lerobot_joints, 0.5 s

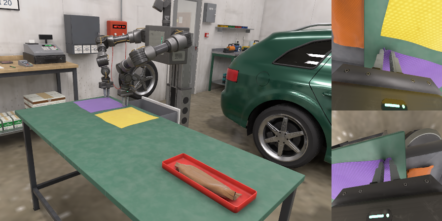R joints 80 31 -119 102 -55 -14 58, 449 -229 814, -1 5 -100, -99 -16 0, 16. L joints 75 6 -112 96 -65 -18 98, 415 40 814, 1 -5 -100, 99 16 1, 17. Torso joints 815. Base. Camera 1237 1725 1389, -55 -77 -31, -82 57 5
{"right_j1.pos": 79.6, "right_j2.pos": 31.3, "right_j3.pos": -119.1, "right_j4.pos": 101.7, "right_j5.pos": -54.8, "right_j6.pos": -13.9, "right_j7.pos": 58.4, "right_grip.pos": 15, "left_j1.pos": 74.7, "left_j2.pos": 5.6, "left_j3.pos": -112.4, "left_j4.pos": 95.9, "left_j5.pos": -64.8, "left_j6.pos": -18.2, "left_j7.pos": 98.0, "left_grip.pos": 16, "t1.pos": 814.9, "forward.pos": 0.0, "left.pos": 0.0, "turn_left.pos": 0.0}

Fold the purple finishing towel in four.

{"right_j1.pos": 79.4, "right_j2.pos": 31.2, "right_j3.pos": -119.1, "right_j4.pos": 101.1, "right_j5.pos": -54.6, "right_j6.pos": -13.7, "right_j7.pos": 57.9, "right_grip.pos": 12, "left_j1.pos": 74.6, "left_j2.pos": 5.6, "left_j3.pos": -112.4, "left_j4.pos": 95.2, "left_j5.pos": -64.5, "left_j6.pos": -17.8, "left_j7.pos": 97.2, "left_grip.pos": 10, "t1.pos": 814.5, "forward.pos": 0.3, "left.pos": 0.0, "turn_left.pos": 0.0}
